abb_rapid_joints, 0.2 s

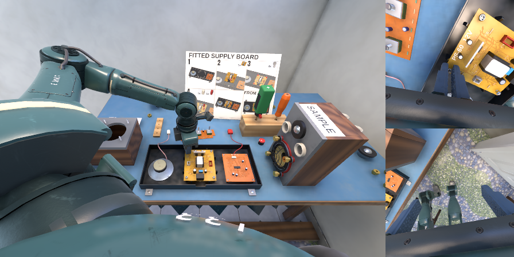R joints 117 45 -96 105 -68 97 -119, 420 -181 308, 0 0 -100, 0 -100 0, 110. L joints 90 68 -115 117 78 -68 15, 372 309 36, 0 1 -100, -58 -81 0, 8. Torso joints 393. Base. Head 40 45. Camera 92 52 524, 55 45 -70, 64 -77 0
T_ROB_R: MoveAbsJ [116.6,44.5,-96.1,105.3,-68.3,97.2,-118.8], vmax, fine, tool0;
T_ROB_R: g_MoveTo 110.0;
T_ROB_L: MoveAbsJ [90.0,68.2,-114.6,116.7,78.2,-68.5,15.3], vmax, fine, tool0;
T_ROB_L: g_MoveTo 7.9;
Set_torso [392.6];
Set_base [0.0,0.0,0.0];
Set_head [39.7,44.6];

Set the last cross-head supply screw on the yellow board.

T_ROB_R: MoveAbsJ [116.6,44.5,-96.1,105.3,-68.3,97.2,-118.9], vmax, fine, tool0;
T_ROB_L: MoveAbsJ [89.8,68.1,-114.6,116.4,78.6,-68.2,15.0], vmax, fine, tool0;
T_ROB_L: g_MoveTo 22.9;
Set_base [0.0,-0.3,0.0];
